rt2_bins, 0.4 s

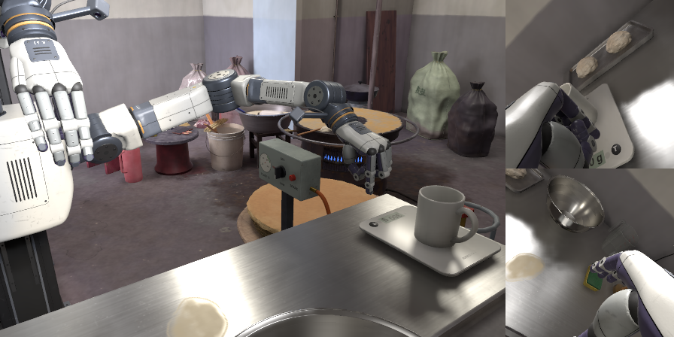R 524 76 276, 0 0 -100, 100 0 0, 96, tips 15 -12 123, 21 106 124, 4 106 125, -13 107 122, -28 104 102. L 603 604 97, 28 0 -96, -96 1 -28, 0, tips 21 -45 81, 17 -48 125, 6 -44 75, -10 -40 66, -22 -38 60. Base. Camera 1126 -34 455, -77 52 -37, 57 82 -1

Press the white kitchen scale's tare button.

0 128 128 128 128 128 128 0 128 128 128 128 128 128 128 128 128 128 128 128 128 128 128 136 133 100 128 122 129 255 128 128 128 128 128 128 128 128 128 128 128 128 128 128 128 128 128 128
